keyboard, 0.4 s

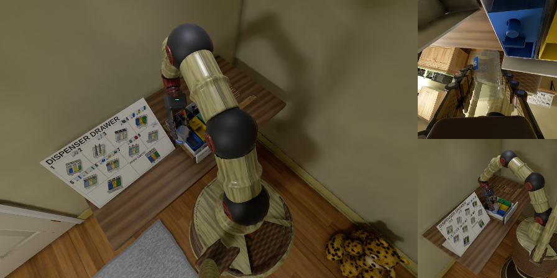R -120 727 430, 18 49 -85, 89 28 35, 49. Base. Camera 862, 0 87 49, 100 0 0

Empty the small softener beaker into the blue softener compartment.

> d3 r55 w11 i3 e9 l13 x5
